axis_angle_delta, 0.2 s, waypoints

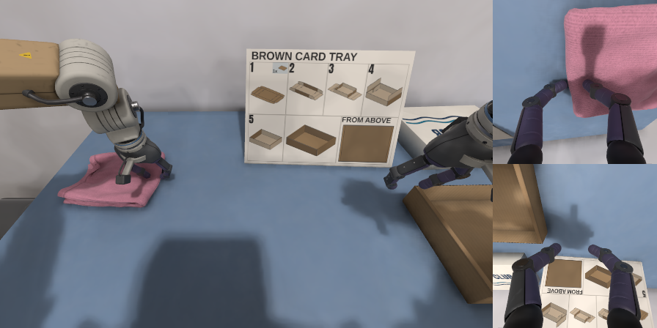R 369 -301 941, 26 1 -97, -2 100 0, 43, tips 0 -30 146, 0 30 147. L 494 244 823, 25 6 -97, 3 100 7, 24, tips 0 21 146, 0 -20 147. Base. Head 0 45. Camera 117 0 1244, 70 0 -71, 0 -100 0

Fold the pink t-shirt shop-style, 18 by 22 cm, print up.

right position: 0.0 0.1 0.0; thumb: 0.0 0.0 0.0; index: 0.0 0.0 0.0
left position: 0.0 0.0 -0.6; rotation: -0.01 0.41 -0.91 0.9; gripper: 2.5; thumb: 0.0 0.0 0.0; index: 0.0 0.1 0.0
base: 0.0 0.0 0.0
